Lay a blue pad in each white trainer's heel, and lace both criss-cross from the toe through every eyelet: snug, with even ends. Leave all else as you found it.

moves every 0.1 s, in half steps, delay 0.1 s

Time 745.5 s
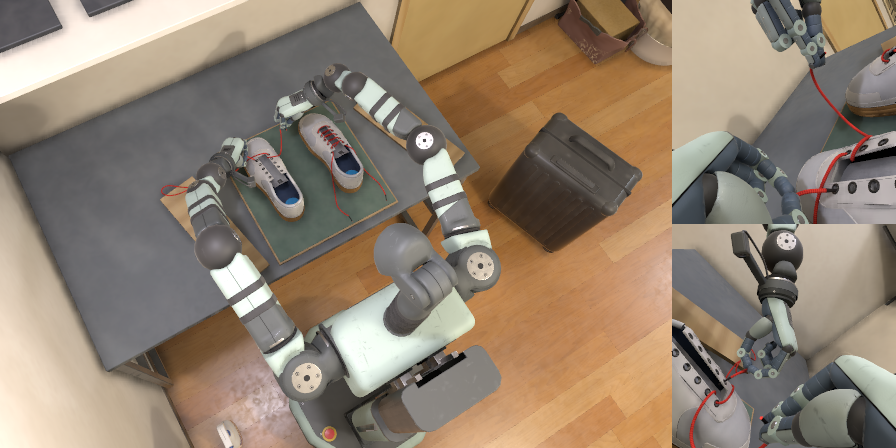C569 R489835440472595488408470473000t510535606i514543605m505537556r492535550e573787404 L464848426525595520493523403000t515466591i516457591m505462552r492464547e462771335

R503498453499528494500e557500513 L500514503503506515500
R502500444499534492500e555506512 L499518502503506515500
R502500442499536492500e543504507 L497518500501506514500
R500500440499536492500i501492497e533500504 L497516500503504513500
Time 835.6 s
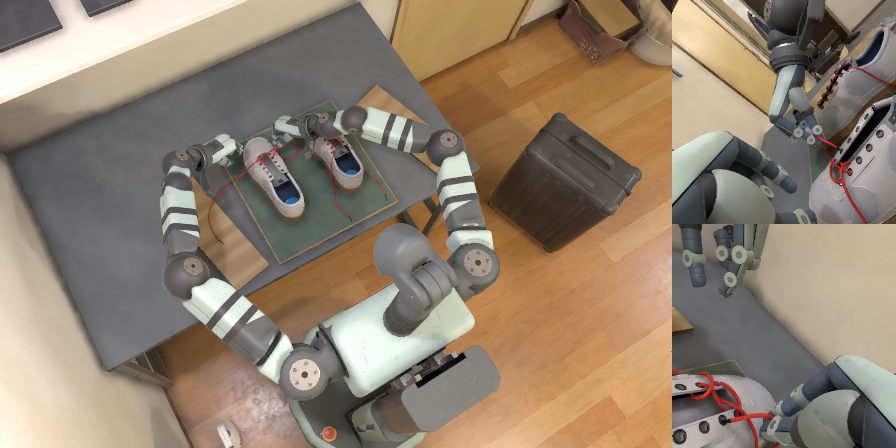C569 R484848435467593485421481559000t511536605i514543605m505537556r492535550e587797407 L459833418523595520436530429009t513476604i513445605m506463562r492466555e446781323

R502508488516496506500
R497506487
R496504486
R495500488497504500500
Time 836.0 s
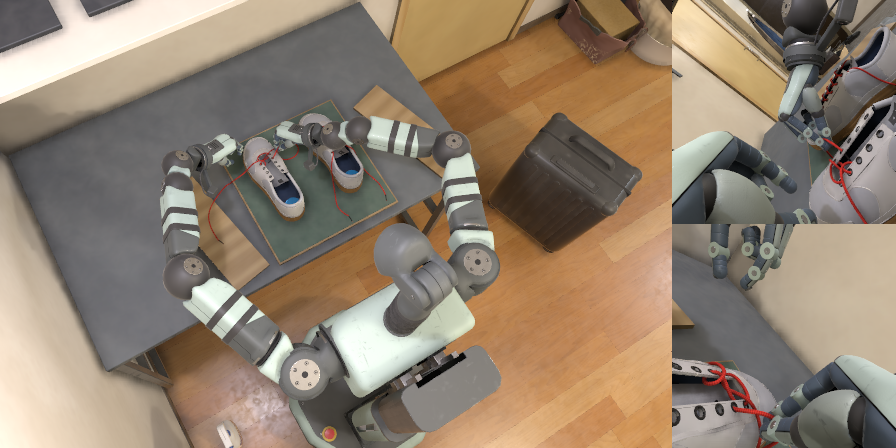C569 R485850433464593495421472554000t511536605i514543605m505537556r492535550e590800408 L459833418523595520436530429009t513476604i513445605m506463562r492466555e446781323

R499500489493510502500
R502500491487518503500
R505500494483524502500
R505500494484528500500
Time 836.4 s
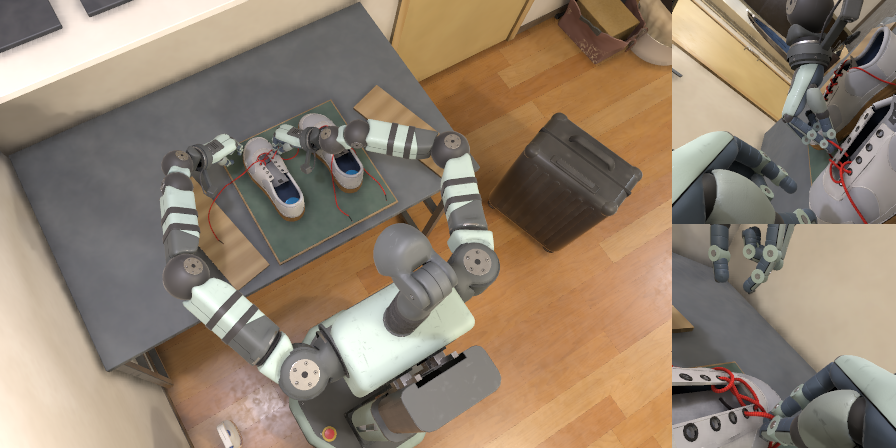C569 R484851431462592493425474561000t511536605i514543605m505537556r492535550e590800408 L459833418523595520436530429009t513476604i513445605m506463562r492466555e446781323

R505500494488530498500
R505500494493524496500
R504498495495514496500t502508498i501494498
R503498497498506499500m500500501
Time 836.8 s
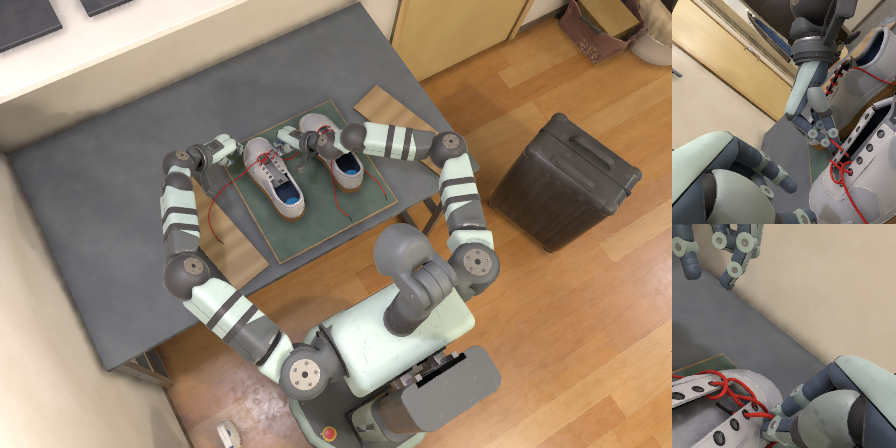C569 R485851430462592492438481576000t511536605i514543605m505537556r492535550e588800408 L459833418523595520436530429009t513476604i513445605m506463562r492466555e446781323

hold
Rr500500501
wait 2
Rt501504499i500497499m500500502r500500501
Rt501496500i499504500m500500504r500499503
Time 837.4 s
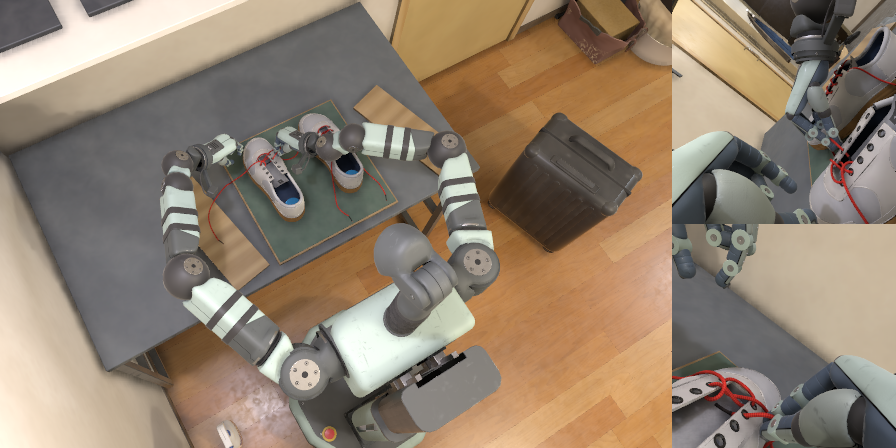C569 R485851430462592492440482578000t511536605i515543606m505537557r492535551e587800408 L459833418523595520436530429009t513476604i513445605m506463562r492466555e446781323

Rt501490499i498509500m500500505r500499504
Ri498510500m500500504
Rt501490498i499508499r500500502
Rt501492499i499504500
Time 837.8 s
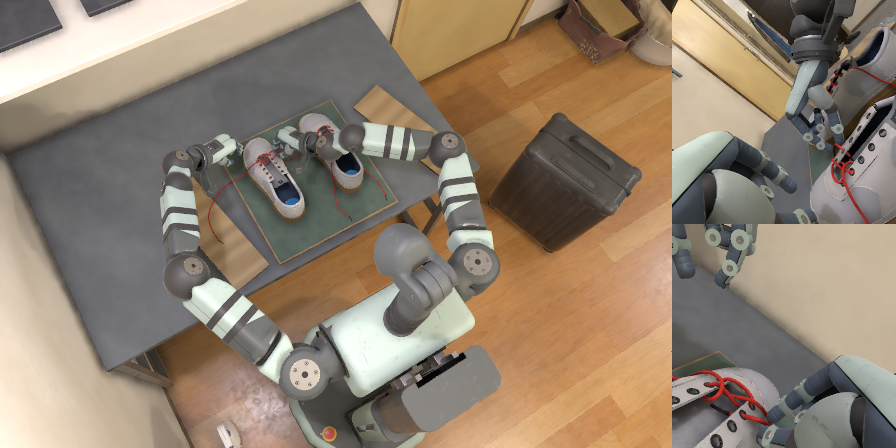C569 R485851430462592492440481578000t512531605i513549606m505537561r492534554e587799408 L459833418523595520436530429009t513476604i513445605m506463562r492466555e446781323

Rt501494499i500501500
hold
R503492497t501497501
R504482498e500498500
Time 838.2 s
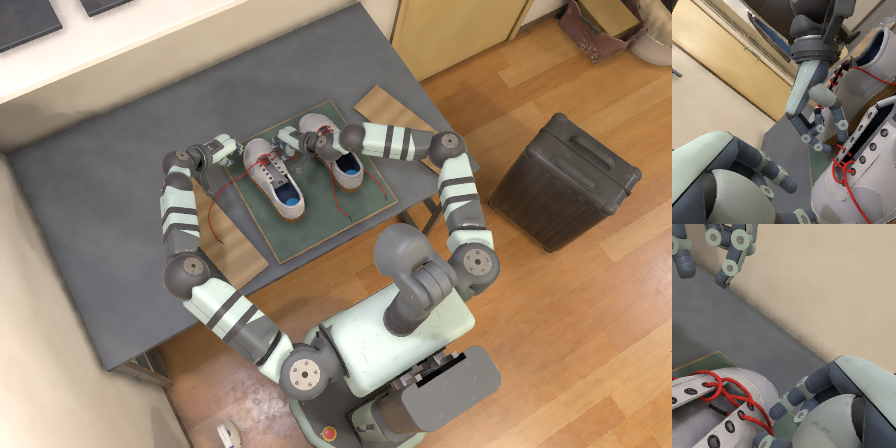C569 R485851430462592492440482578008t513524603i513552605m505537562r492534555e587799408 L459833418523595520436530429009t513476604i513445605m506463562r492466555e446781323

R507474498501502498500t500500501e498496499
R505474497501502496500t500503501
R496476492505504488500t500504500
R490482487508506481500
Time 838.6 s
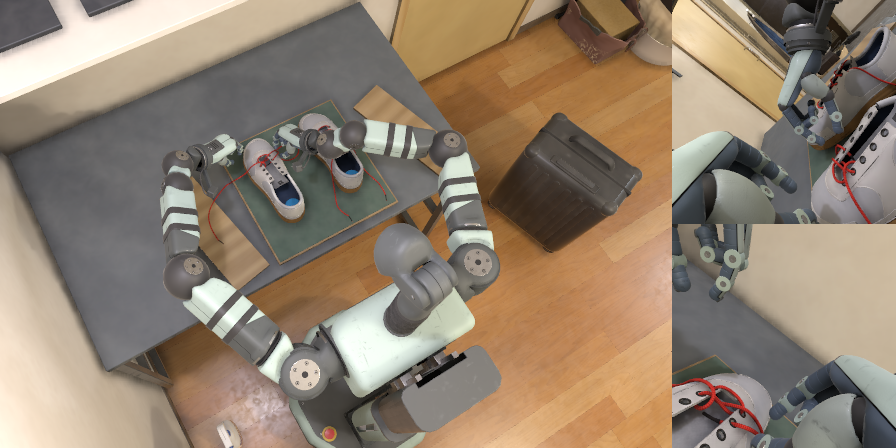C569 R486846430464593493440482578008t513524604i513552605m505537562r492534555e588798408 L459833418523595520436530429009t513476604i513445605m506463562r492466555e446781323

R484488479512508473500
R479490478513510469500
R478490477514510467500
R481492476514510467500
